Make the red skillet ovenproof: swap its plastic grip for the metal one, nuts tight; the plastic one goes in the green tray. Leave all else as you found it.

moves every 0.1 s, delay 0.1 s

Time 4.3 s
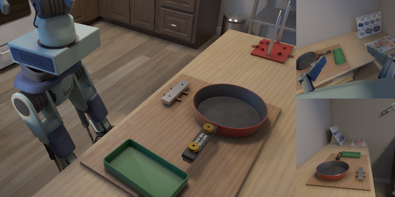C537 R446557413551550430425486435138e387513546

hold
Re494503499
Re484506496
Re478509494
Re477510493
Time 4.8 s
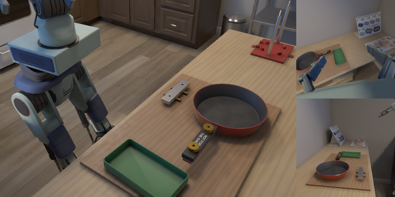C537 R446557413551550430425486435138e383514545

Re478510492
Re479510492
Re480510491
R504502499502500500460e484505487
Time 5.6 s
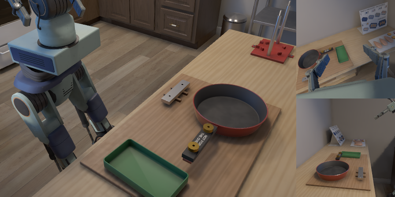C537 R456562410552559438427493432112e372514531

R553527487517497504460e542462440
R553527488517497505460e549469442
R549526489515498505470e556476451
R545524490513499506500e558483460
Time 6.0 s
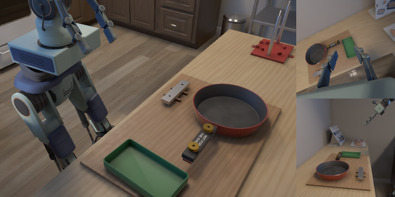C537 R478574405549577458430506429054e391497506

R541522491511500506500e566487469
R539522491510500507500e579492482
R536521492509500507500e590501492
R539520492509500507500
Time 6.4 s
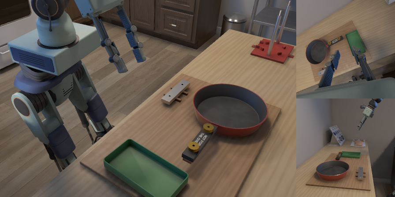C537 R496584402540587473429511431046e422491493

R540524490509500508500
R542529490509500510500
R544535489510500513500
R545539490510501514500
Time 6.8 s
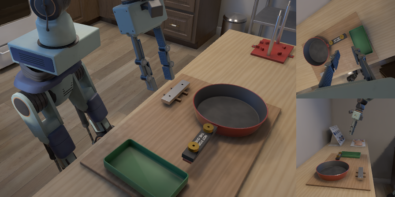C537 R514595398526595486427510432046e461500487

R539542491509501514500
R529539493507501513500
R517533496505501511500
R508524498503501507500
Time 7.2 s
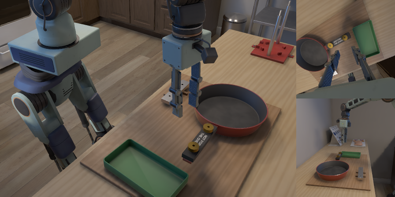C537 R529612394505600499425503434046e486522474

R503512499
R500502500499500500500
R499499500
hold
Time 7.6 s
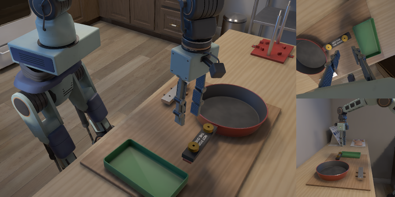C537 R530616394500600500424500435046e491529471

hold
R505510492
R510520485
R511530482
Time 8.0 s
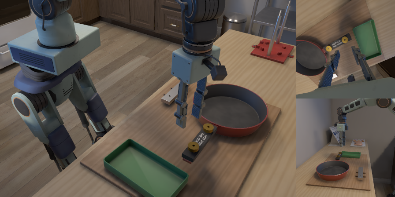C537 R532619392500600500424500435046e491530469

R509532485500500500500
R506529492
R503524497
R501517499
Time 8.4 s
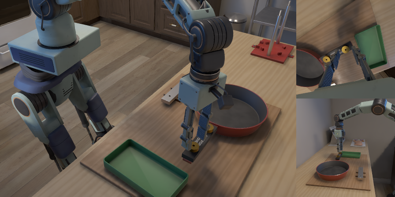C537 R535633387500600500424500435046e495542462

R500511500500500500500
R500505500
R500501500
R500499500500500500474
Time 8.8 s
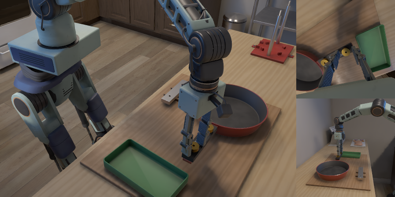C537 R535636387500600500424500435046e496543461

hold
hold
hold
hold
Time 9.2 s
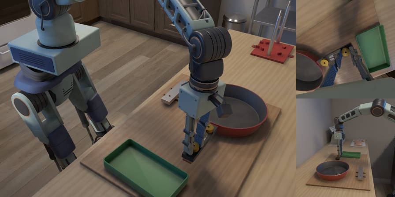C537 R535636387499600500424500435029e496543461

R500500500
hold
hold
R500500500500500499490
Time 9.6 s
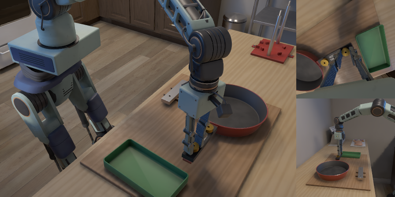C537 R535636387499600500424500435028e496543461

hold
hold
hold
hold
R500500500500475500500
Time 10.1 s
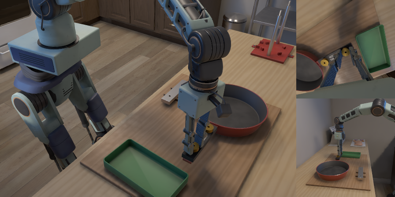C537 R535636387500600500424500435028e496543461

R500500500500450500500
R500500500500441500500
R500500500500441500500
R500500500500441500500e494496494
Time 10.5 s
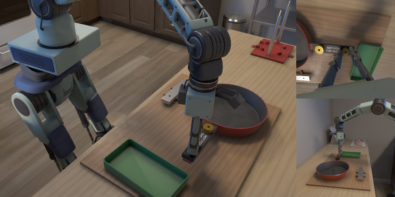C537 R535636387500600500485500401028e493540459

R500500500500441500500
R500500500500441500500
R500500499500441500500
R500500499500440501500
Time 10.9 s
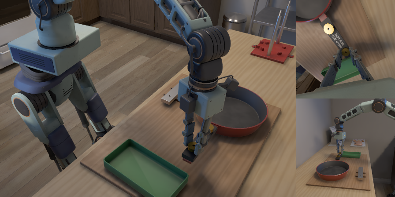C537 R535636387500600500567500426028e490538457

R500500499500440501500
R500500499500441500500
R499500499500441501500
R499500499500441501500
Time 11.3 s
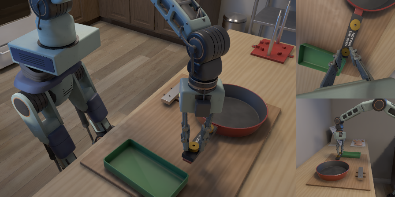C537 R535636387500600500600500507028e485536453

R499500499500440501500
R499500499500440501500
R499500499500440501500
R499500499499441501500
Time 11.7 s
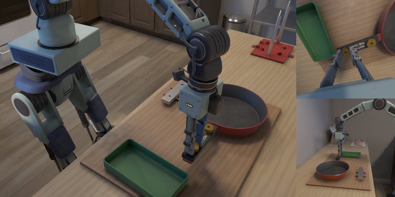C537 R535636387500600501547499588028e480535447

R499500499499440500500
R499500499499441500500
R499500498499441500500
R499500498499440500500
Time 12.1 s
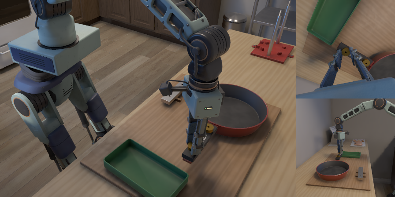C537 R535636387500600501470499595028e477534444

R499500498499441500500
R499500498500441500500
R499500498500441500500
R499500498500440500500
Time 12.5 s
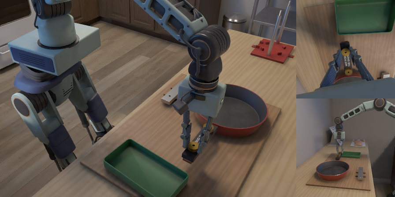C537 R535636387500600501407499536028e473535440

R499500498500440500500
R499500498500441500500
R499501498500443500500
R499501498500458500500
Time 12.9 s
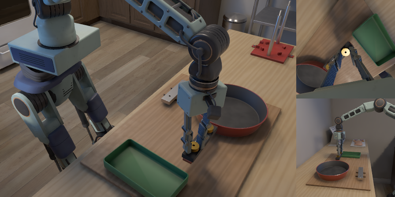C537 R535636387500600501414500449028e469537436

R499501498500475500512
R499501498500488500500
hold
hold
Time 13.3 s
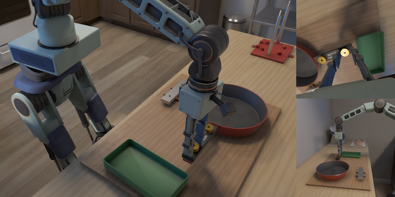C537 R535636386500600500436500424040e467538434

hold
R500500501
hold
hold
R501500502500525500500
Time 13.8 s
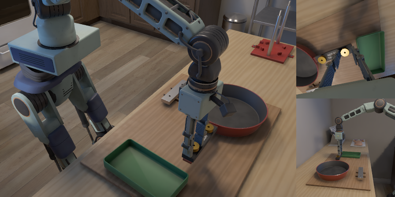C537 R535636387500600501435500424040e467538434

R502500503500550500500
R501499502500559500500
R500499500500559500500
R500500500500559500500
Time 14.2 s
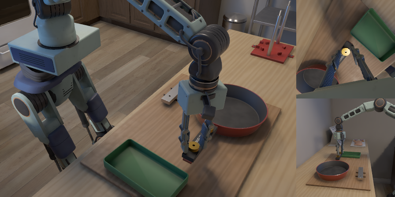C537 R535636387500600501401500484040e469536437

R501500500499559500500
R500500500500560500500
R500500500500559500500
R500500500500559500500
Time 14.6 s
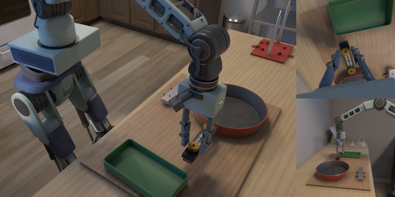C537 R535636387500600501426500567040e473535441

R501500501500559500500
R500500501500558500500
R500500500500560500500
R500500500500560500500
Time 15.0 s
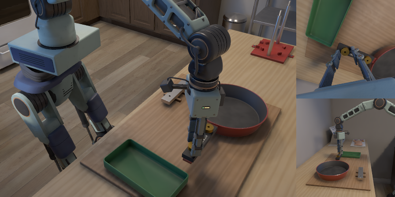C537 R536636387500600500507500600040e477534445

R500500500500558500500
R500500500500559500500
R500500500500559500500
R500501500500558500500
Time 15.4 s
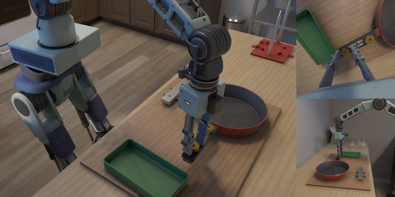C537 R536636387500600500582500557040e482535449

R500500500500559500500
R500500501500559500500
R500500501500559500500
R500500500500558500500
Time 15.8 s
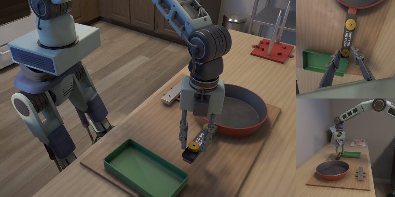C537 R535636387500600501592500460040e487536454

R500500500500559500500e512506510
R500500500500559500500
R501500500500559500500
R500501500500560500500
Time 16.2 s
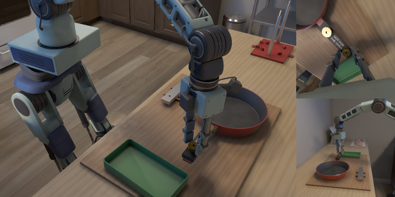C537 R535636387500600501527501404040e491539457

R500500500500560500500
R500500500500560500500
R500500500499557500500
R500500500500542501500
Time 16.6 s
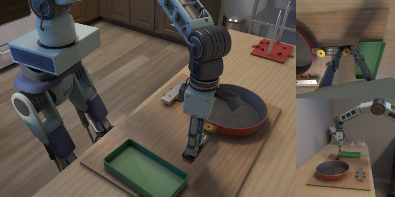C537 R535636387500600501450501413040e494541460

R500500501500526500480
R500501500500514500500
hold
hold
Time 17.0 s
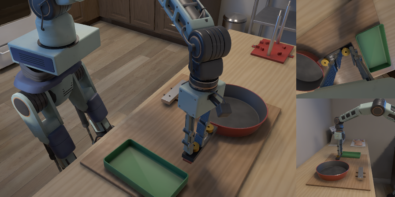C537 R535636387500600500423500436028e495543461

hold
hold
R502500502500499500492
hold
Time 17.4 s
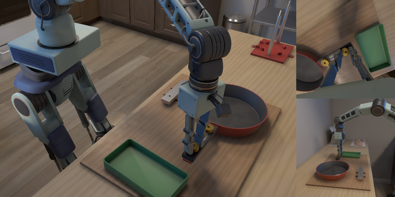C537 R535636387500600500423500436027e495543461

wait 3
R501500501500474500500
R501500501500449500500
R501500501500440500500
R501500501500440500500
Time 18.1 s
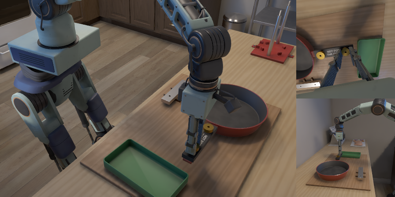C537 R535636387500600500461500408027e494541460

R501500501500440500500
R501499501500439500500e494495494
R501499501500440500500
R501499501500440500500
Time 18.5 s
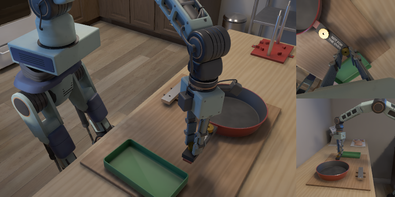C537 R535636387500600500548500412027e490538457

R501499501500440500500
R501499501500440501500
R501499501500440501500
R501500501501442501500
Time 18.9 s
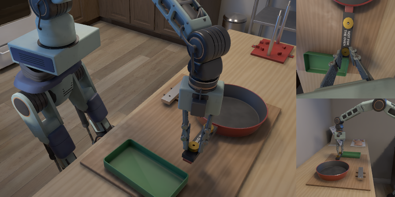C537 R535636387500600500599500484027e486536454

R501500501501440501500
R501500501500439501500
R501500501500440501500
R501500501500441501500
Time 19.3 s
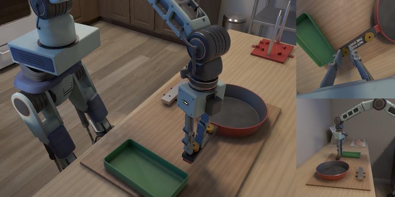C537 R535636387500600500574499567027e482535450

R501500501500441501500
R501500501500440501500
R501500501500440500500
R501500501500440500500
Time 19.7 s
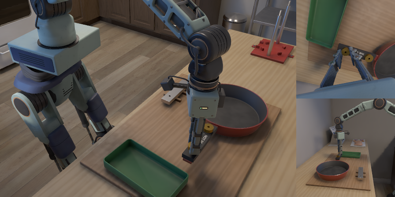C537 R535636387500600501493499600027e478534445

R501500501500441500500
R501500501500441500500
R501500501500441500500
R501500501500441500500
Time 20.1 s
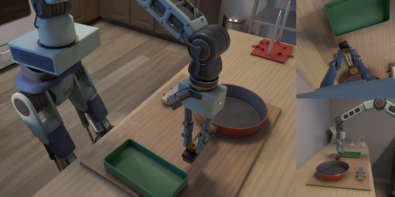C537 R535636387500600500418500557027e474535441

R501500501500440500500
R501500501500441500500
R501500501500441501500
R501500501500444501500
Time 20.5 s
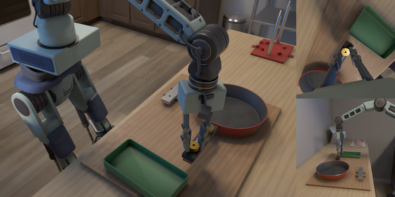C537 R535636387500600500404500471027e469536437

R501500501500458500500
R501500501500474500513
R501500501500488501500
R501500501500496500500
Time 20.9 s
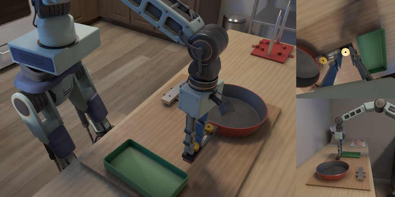C537 R535636387500600501433501425030e467537434

hold
hold
hold
hold
R500500500500525500500
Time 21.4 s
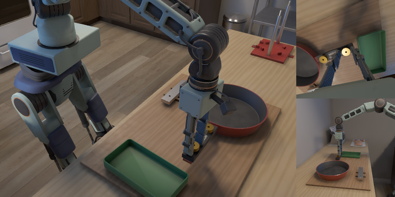C537 R536636388500600501435501424040e467537434

R500500499500550500500
R500500499500559500500
R500500499500560500500
R500500500500559500500
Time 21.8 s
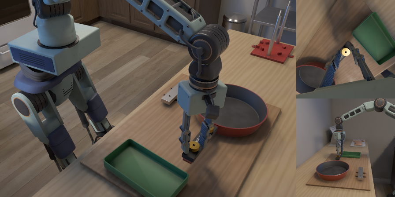C537 R536636387500600501403500474040e469536437

R500500500500559500500
R500500500500560500500
R500499500500560500500
R500499500500559500500
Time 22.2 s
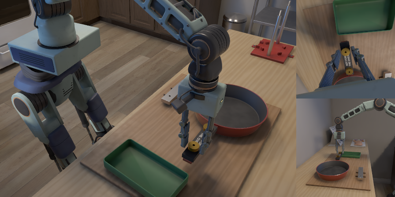C537 R536636387500600501419500559040e473535441

R500500500500558500500
R500501500500559500500
R500500500500559500500
R500500500500559500500
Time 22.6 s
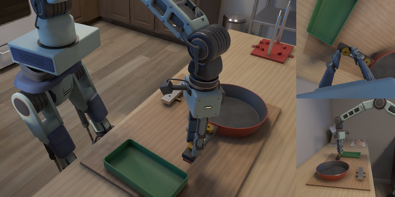C537 R536636387500600500497500600040e477534445

R500500500500560500500
R500500500500558500500
R500500500500558500500e512503511
R499500500500559500500
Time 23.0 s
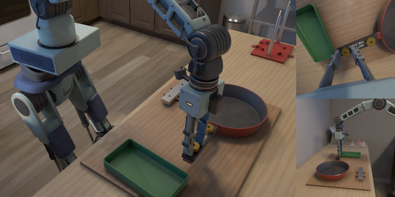C537 R535636387500600500576500565040e481535449

R500500500500560500500
R500500500500558500500
R500500500500558500500
R500500500500559500500
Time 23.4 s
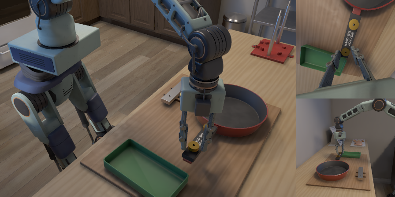C537 R535636387500600501598500481040e486536453

R500500500500560500500
R500500500500559500500
R500500500500559500500
R500501500500560500500
